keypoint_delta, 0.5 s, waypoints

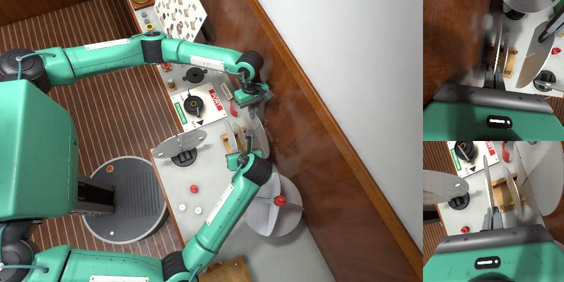R 98 827 231, -15 87 47, 97 5 22, 2. L 164 803 373, 20 90 -38, -92 4 -39, 2. Base. Camera 1021, 1 95 32, 100 -1 0

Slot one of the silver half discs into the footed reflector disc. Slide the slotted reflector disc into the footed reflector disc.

R454485438510472545502477534 L469390497509498502501498499 B500500500
